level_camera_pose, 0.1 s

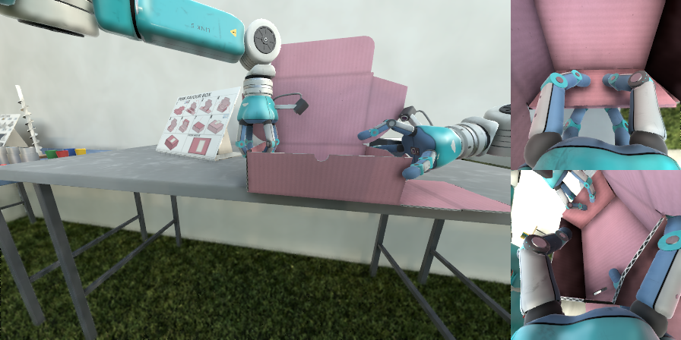R 216 63 319, -95 27 16, 27 96 -2, 72, tips 0 -48 123, 94 0 110, 0 37 122, -94 0 109. L 5 68 374, 0 100 0, 51 0 -86, 18, tips 0 21 120, 19 0 120, 0 -10 120, -12 0 119. Base. Head 10 14. Camera 118, 0 25 97, 100 0 0
R554516330405527516527596498072t500500500i500500500m500500500r500500500 L501517343500600500551500414018t500500500i500500500m500500500r500500500 B500500500 E500500

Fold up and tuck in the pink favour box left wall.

R554518330405527516527596497088i498500502m500517499r501500501 L502516344500600499551499414016t500499499i500500499m500501499r501500499
